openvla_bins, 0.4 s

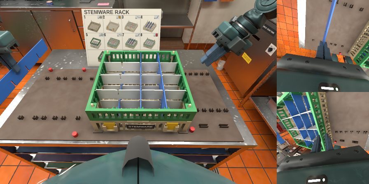R 245 -112 490, -50 57 65, 86 34 37, 15. L -428 -82 469, 0 66 75, 100 1 -1, 2. Base. Head 0 48. Camera 504, 0 -67 -74

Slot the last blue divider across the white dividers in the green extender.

128 128 128 128 128 128 34 207 119 118 128 128 128 0 128 128 128 128 128
